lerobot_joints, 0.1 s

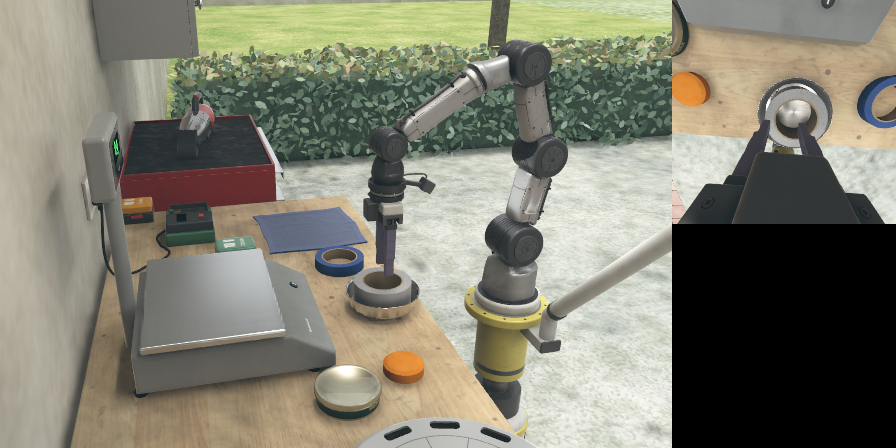R joints -5 -11 21 112 0 58 5, 285 23 111, 0 -1 -100, 0 -100 1, 40. Camera 626 1058 659, -21 -89 -39, -97 23 0
{"j1.pos": -5.0, "j2.pos": -11.2, "j3.pos": 21.0, "j4.pos": 111.9, "j5.pos": -0.4, "j6.pos": 58.3, "j7.pos": 5.1, "grip.pos": 50}

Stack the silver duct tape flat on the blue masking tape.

{"j1.pos": -9.0, "j2.pos": -11.2, "j3.pos": 22.2, "j4.pos": 113.0, "j5.pos": 0.1, "j6.pos": 56.1, "j7.pos": 8.9, "grip.pos": 51}
